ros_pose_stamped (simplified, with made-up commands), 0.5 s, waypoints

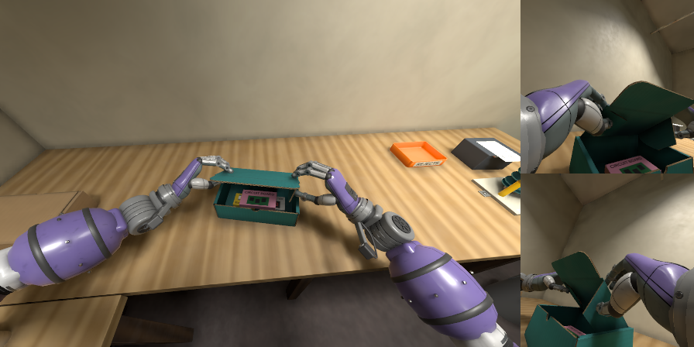R 453 -98 135, 42 84 -35, 44 15 88, 37, tips 15 20 124, 21 71 125, 4 72 125, -12 70 121. L 488 87 133, 25 -90 -35, -72 7 -69, 0, tips 13 -42 122, 23 -56 124, 5 -59 124, -13 -61 121. Base. Head 0 46. Camera 163 0 475, 69 0 -72, 0 -100 0
right_pose: {position: {x: 0.4535, y: -0.0981, z: 0.1346}, orientation: {x: 0.320, y: 0.757, z: 0.568, w: 0.037}}
right_gripper: {position: 0.0369}
right_thumb: {thumb_x: 0.0154, thumb_y: 0.0197, thumb_z: 0.1245}
right_index: {index_x: 0.0207, index_y: 0.0714, index_z: 0.1247}
right_middle: {middle_x: 0.0039, middle_y: 0.0718, middle_z: 0.1253}
right_ring: {ring_x: -0.0122, ring_y: 0.0702, ring_z: 0.1214}
left_pose: {position: {x: 0.4880, y: 0.0872, z: 0.1330}, orientation: {x: 0.397, y: -0.719, z: 0.555, w: 0.132}}
left_gripper: {position: 0.0004}
left_thumb: {thumb_x: 0.0127, thumb_y: -0.0418, thumb_z: 0.1224}
left_index: {index_x: 0.0226, index_y: -0.0555, index_z: 0.1239}
left_middle: {middle_x: 0.0047, middle_y: -0.0588, middle_z: 0.1236}
left_ring: {ring_x: -0.0126, ring_y: -0.0613, ring_z: 0.1207}
base: {forward: 0.0000, left: 0.0000, turn_left: 0.000}
head: {pan: -0.001, tilt: 0.804}

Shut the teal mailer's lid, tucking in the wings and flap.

right_pose: {position: {x: 0.4492, y: -0.1327, z: 0.1500}, orientation: {x: 0.287, y: 0.772, z: 0.564, w: 0.060}}
right_gripper: {position: 0.0776}
right_thumb: {thumb_x: 0.0153, thumb_y: -0.0012, thumb_z: 0.1244}
right_index: {index_x: 0.0210, index_y: 0.0946, index_z: 0.1257}
right_middle: {middle_x: 0.0039, middle_y: 0.0953, middle_z: 0.1255}
right_ring: {ring_x: -0.0122, ring_y: 0.0956, ring_z: 0.1216}
left_pose: {position: {x: 0.4885, y: 0.0866, z: 0.1310}, orientation: {x: 0.400, y: -0.719, z: 0.553, w: 0.136}}
left_gripper: {position: 0.0000}
left_thumb: {thumb_x: 0.0213, thumb_y: -0.0776, thumb_z: 0.1002}
left_index: {index_x: 0.0199, index_y: -0.0373, index_z: 0.1148}
left_middle: {middle_x: 0.0046, middle_y: -0.0503, middle_z: 0.1205}
left_ring: {ring_x: -0.0119, ring_y: -0.0543, ring_z: 0.1187}
base: {forward: 0.0001, left: -0.0002, turn_left: 0.000}
head: {pan: 0.000, tilt: 0.804}
